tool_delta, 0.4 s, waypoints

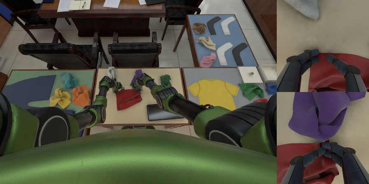R -11 1013 413, 0 100 0, 100 0 5, 0, tips 0 -2 138, 12 7 142, -12 7 142. L -188 1012 402, 0 100 0, 98 0 19, 18, tips 0 17 144, 12 -18 146, -12 -17 146. Base. Head 0 69. Camera 1808, 0 93 36, 100 0 0

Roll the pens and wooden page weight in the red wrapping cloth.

R500496500500500502515t500485508i500510505m500510505 L499504502500500500482t500486494i500512496m500512496 B500501500 E502500
